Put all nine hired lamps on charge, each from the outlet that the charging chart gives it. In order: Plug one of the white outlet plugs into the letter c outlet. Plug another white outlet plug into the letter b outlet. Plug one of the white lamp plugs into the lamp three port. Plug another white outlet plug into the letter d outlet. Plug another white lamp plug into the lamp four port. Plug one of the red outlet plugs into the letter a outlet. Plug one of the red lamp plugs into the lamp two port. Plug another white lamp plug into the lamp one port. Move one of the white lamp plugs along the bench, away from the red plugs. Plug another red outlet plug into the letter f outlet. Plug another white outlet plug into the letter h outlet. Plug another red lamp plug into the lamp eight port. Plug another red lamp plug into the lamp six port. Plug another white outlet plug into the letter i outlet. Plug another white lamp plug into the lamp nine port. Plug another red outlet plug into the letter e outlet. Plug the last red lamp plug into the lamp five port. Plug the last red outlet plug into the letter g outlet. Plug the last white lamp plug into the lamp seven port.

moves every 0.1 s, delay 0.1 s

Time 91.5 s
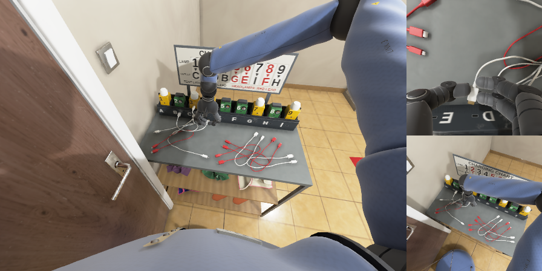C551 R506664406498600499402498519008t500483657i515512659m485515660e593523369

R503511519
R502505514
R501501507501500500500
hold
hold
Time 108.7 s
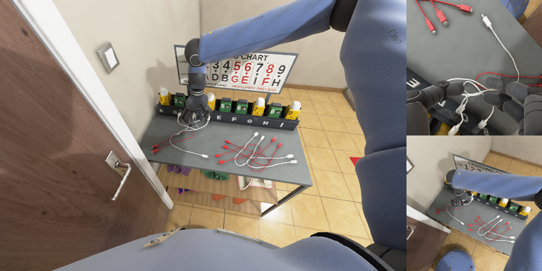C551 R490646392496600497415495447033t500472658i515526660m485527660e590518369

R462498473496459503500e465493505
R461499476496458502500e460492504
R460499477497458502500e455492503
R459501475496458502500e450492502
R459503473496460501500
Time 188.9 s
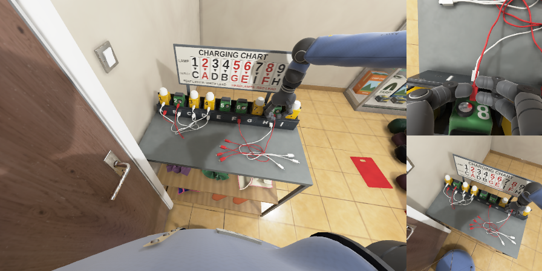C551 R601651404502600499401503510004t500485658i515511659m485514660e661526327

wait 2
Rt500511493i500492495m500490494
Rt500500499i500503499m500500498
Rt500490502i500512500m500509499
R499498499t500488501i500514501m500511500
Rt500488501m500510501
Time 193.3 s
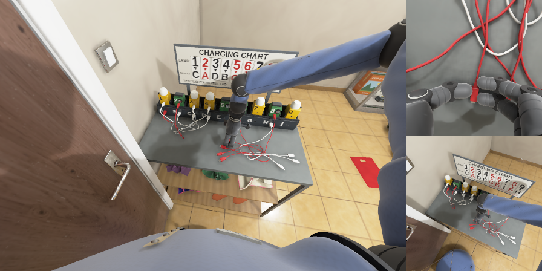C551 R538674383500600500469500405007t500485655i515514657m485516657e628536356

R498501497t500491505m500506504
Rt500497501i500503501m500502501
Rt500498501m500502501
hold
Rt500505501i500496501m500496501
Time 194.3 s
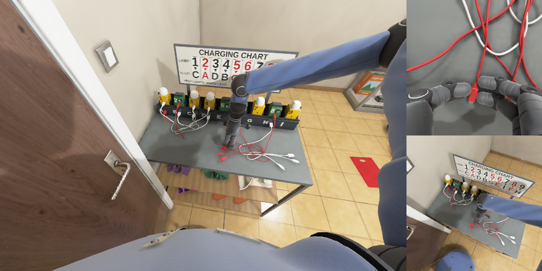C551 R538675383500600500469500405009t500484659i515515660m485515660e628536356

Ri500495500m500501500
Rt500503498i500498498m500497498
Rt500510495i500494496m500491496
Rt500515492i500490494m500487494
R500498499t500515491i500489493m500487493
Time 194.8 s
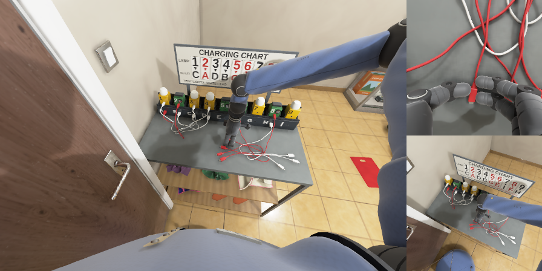C551 R538675383500600500469500405005t500484657i515511659m485513659e628536356

R499490498500501500500t500514492i500489494
R499479497500503500500i500489494m500486493
R499469495500513499500t500511495i500491496m500489495e503483496
R500465495500524499500t500510495i500492496e506482494
R503465499500532500500t500512494i500490495m500487494e510485491
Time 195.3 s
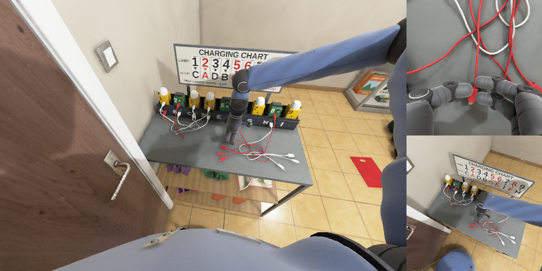C551 R538666381500600500457500410004t500486657i515511659m485513660e630530354

R508468504499536500500t500513493i500488494m500486493
R514474511499538500500t500514492i500488493m500485492
R519480517499539500500i500488493
R521486521499539500500e514500490
R519490524499538500500e512501492
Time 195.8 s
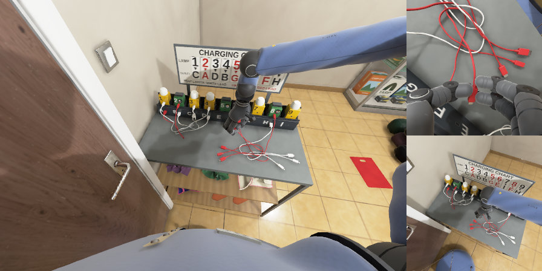C551 R545652387499600499409499458003t500486657i515510660m485513661e638526348

R515494528499535500500e507504496
R511497530500531500500
R508500530500521499500
R505501527500510499500
R502500523501504500500i500489494m500486493
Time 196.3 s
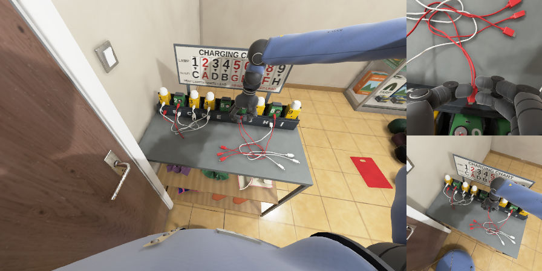C551 R552650401499600498400499509003t500486657i515510660m485513661e639528348

R502500516t500510495i500492496m500489495
R501500507m500489494
R500499502i500491495m500488494
hold
hold
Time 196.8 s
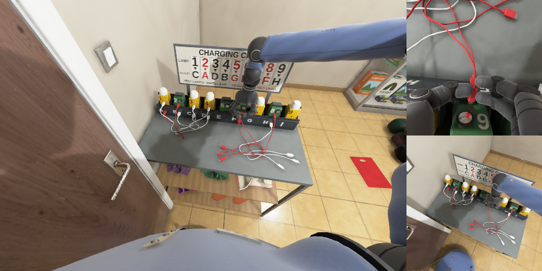C551 R554651408498600499401499513003t500486658i515510660m485513661e637529350

R499498499501498505500
R499498499502496511500e526509482
R501499498502496514500t500512494i500491495
R500498498501496514500t500513493i500490494m500486493
R500498500501495514500t500515491i500488493m500485491
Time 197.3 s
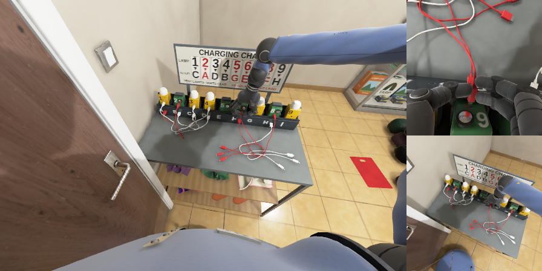C551 R553651408484599501402484508003t500486658i515510660m485513661e648533342

R499498501502496513500i500487493m500484491
R499499499501498509500
Rt500515491
Rt500514492i500489494m500485492
Rt500511494i500491495m500488493
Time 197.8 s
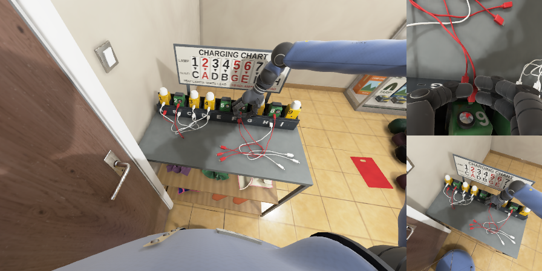C551 R553651409469595501405469503003t500486658i515510660m485513661e654537336

hold
hold
hold
hold
R499498500
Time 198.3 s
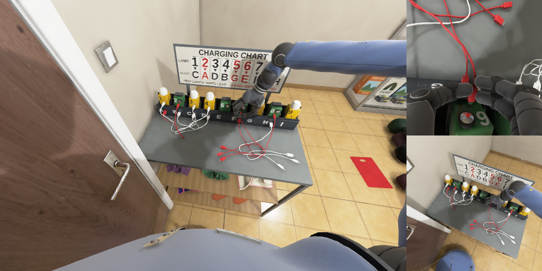C551 R553651409469595501405469503003t500486658i515510660m485513661e654537336

R500498501
R501498502
R501499503
R500499504
R499498504
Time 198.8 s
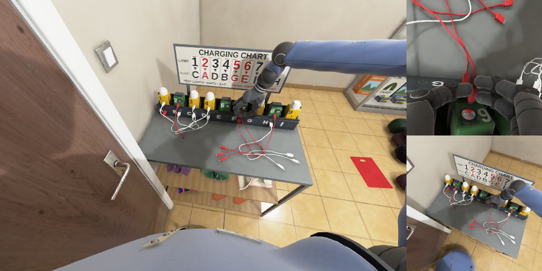C551 R554651411469595501405469503003t500486658i515510660m485513661e654538336

R499498504
R500498505t500512493i500490494m500487493
R500498507t500514492i500489494m500485492
R501498508t500515490i500487492m500484491
R501498508t500516490e495497504
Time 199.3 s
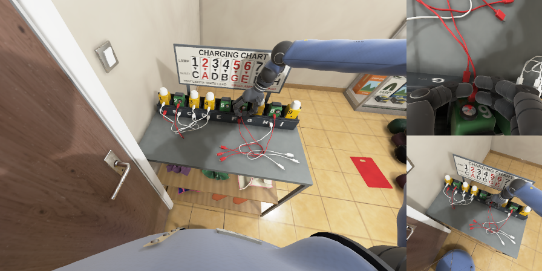C551 R554651413469595501405469503003t500486658i515510660m485513662e653538338

R499499499e500502500
R499498499
hold
hold
hold
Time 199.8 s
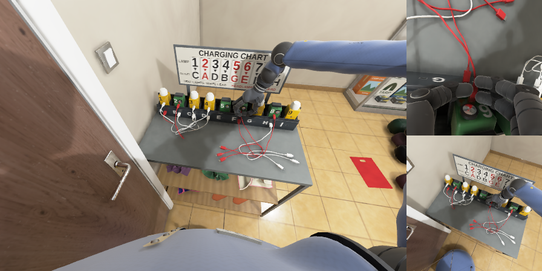C551 R554651412469595501405469503003t500486658i515510660m485513662e653538337

hold
R498498499
R498498498
hold
R499498498
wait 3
Rt500509493i500494495m500491493
Rt500496499i500507499m500504497
Rt500487500i500514499m500512498
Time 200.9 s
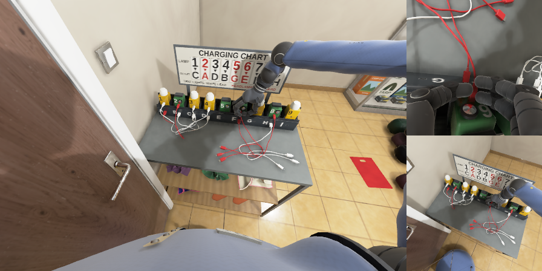C551 R554651412469595501405469503003t500486658i515510660m485513661e653538337

Rt500485501i500516500m500514499
Rt500488502i500512501m500511501
Rt500496501i500506501m500505501
hold
hold
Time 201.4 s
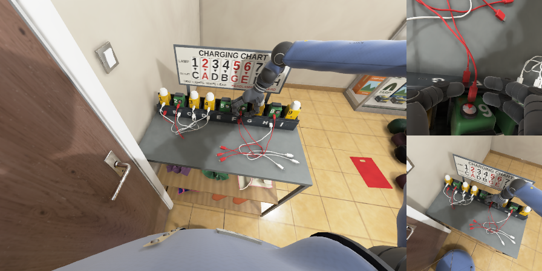C551 R554651412469595501405469503033t500472659i515527660m485527660e653538337

hold
Rm500499500
hold
R499498497
R497495488
R496491476500501499500
R499489463500508498500
R504490453500515497500e523499475
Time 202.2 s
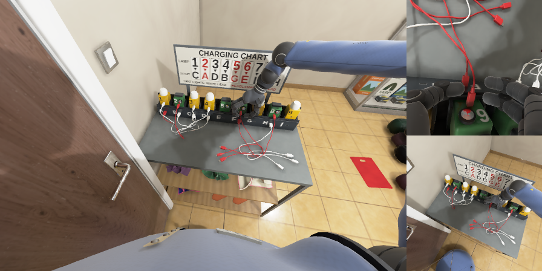C551 R553649405470595502405470505032t500472659i515527660m485526660e658538332

R518494451499521496500e528500468
R529498453498526496500e531502463
R535500456497529495500e530503463
R536502458497530495500e523503467
R539503464496533494500e522502469
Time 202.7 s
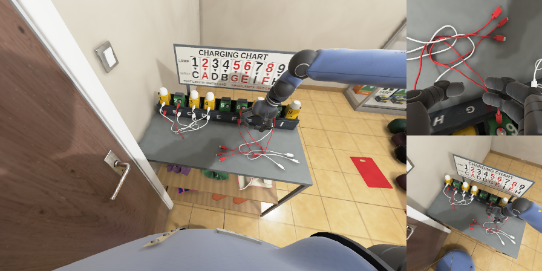C551 R567647381480597512415477548032t500472659i515527660m485526660e673537314

R542503470495535494500e516501474
R544504476494536495500e515502475
R545505479493537496500e515504475
R547508481493537496500e513505476
R547512483493535497500e513506475
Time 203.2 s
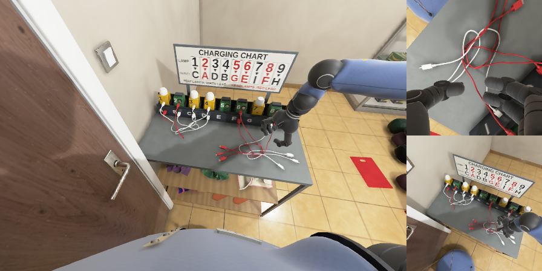C551 R588650368494599511456487589032t500472659i515527660m485526660e680539302

R544519485493531498500
R539526486494527499500
R526532489496520499500
R515532493497513499500
R507526497499506499500
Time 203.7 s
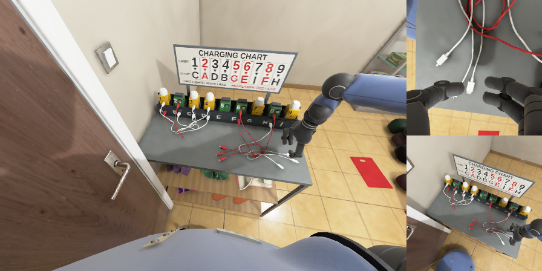C551 R610664359500600501511499599032t500472659i515527660m485526660e685546291

R503518498500502500500
R501508498
hold
hold
hold
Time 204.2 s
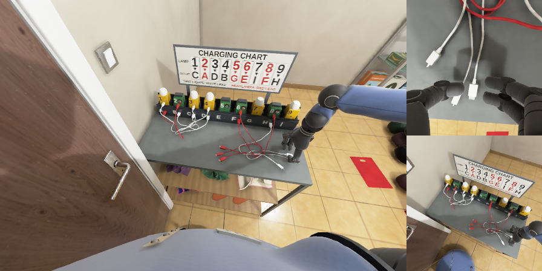C551 R612671358500600500514500599032t500472659i515527660m485526660e686548291

hold
hold
R499505499t500505499i500495500m500495500
R499510499500500499500
R499509499t500501500i500499500m500499500e499502504
R498505500t500503499i500498499m500498499e500500502
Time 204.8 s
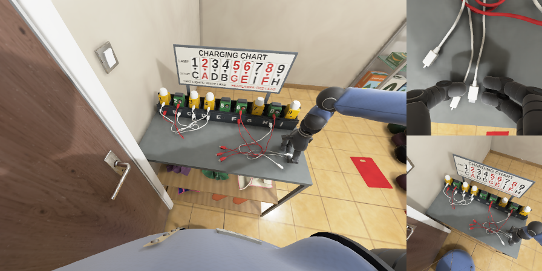C551 R612674358501600500514500599025t500476658i515523660m485522660e685549292

R499502499t500501500i500498500m500499500e500501499
R499501499t500501499i500497499m500497499
R499501500t500505498i500494498m500493498
Rt500500501i500499500m500499500
Rt500504500i500497499m500497499
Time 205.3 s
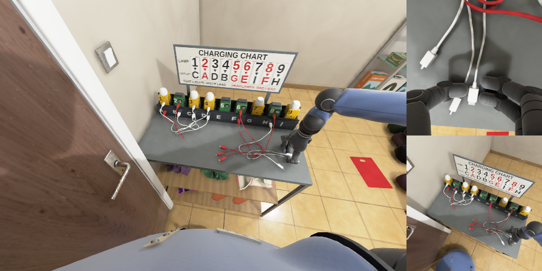C551 R612675359501600500514500599018t500478656i515519659m485518659e685548293

Rt500498503i500503501m500504501
Rt500499503i500500501m500500501
Rt500498502i500497501m500496501
Rt500498502i500496501m500496501
Ri500496500m500495500
Ri500495500m500495500
